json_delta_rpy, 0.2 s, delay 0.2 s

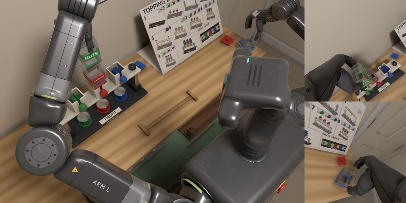R 391 -587 129, 0 1 -100, 88 -47 -1, 66, tips 15 6 124, 24 87 125, 7 87 125, -10 40 66, -21 40 59. L 538 123 394, 0 -1 -100, -100 8 0, 49, tips 15 -13 125, 24 -77 126, 6 -77 126, -10 -43 56, -22 -42 51. Base. Camera -15 331 905, 43 -36 -83, -65 -76 -1

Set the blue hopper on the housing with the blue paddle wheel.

{"right": {"position": {"x": -0.2, "y": 0.4, "z": 0.2}}, "left": {"position": {"x": 5.6, "y": 22.7, "z": -36.3}, "rotation": {"roll": -0.2, "pitch": 0.1, "yaw": 2.6}, "grip": 0.36}}
